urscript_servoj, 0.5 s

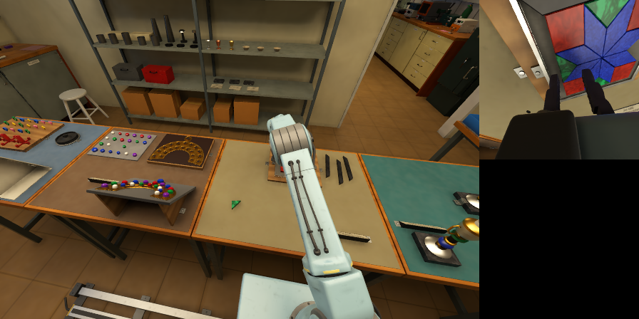R joints -22 62 -21 64 -10 69 -11, 705 110 52, 0 -19 -98, -1 -98 19, 32. Torso joints 533. Base. Camera 20 198 704, 70 12 -71, 17 -99 0
servoj([-0.3902, 1.0846, -0.3625, 1.1084, -0.1762, 1.2056, -0.2004])
rq_move(140)
set_torso([0.533])
set_base([0.000, 0.000, 0.0000])

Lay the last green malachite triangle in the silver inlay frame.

servoj([-0.5832, 0.9145, -0.3882, 1.4814, -0.0054, 0.9852, 0.1088])
set_base([0.000, 0.000, 0.0001])
